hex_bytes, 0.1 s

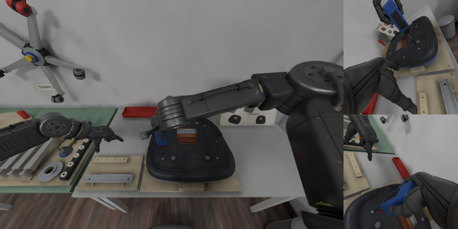R -52 361 285, 0 100 -1, -46 0 89, 37, tips 14 13 104, 18 62 105, 3 62 105, -11 61 102, -23 58 92. L -266 432 280, 0 100 0, -85 0 -53, 61, tips 12 10 103, 13 -89 104, 5 -36 62, -8 -34 56, -18 -33 50. Base. Head 0 42. Camera 1442, 0 67 74, 100 0 0

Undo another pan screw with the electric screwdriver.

7FA7FF864800800800BB9800800800800800800800800800800800800800800800800800800800800800409800800800800800800800800800800800800800800800800800800800800
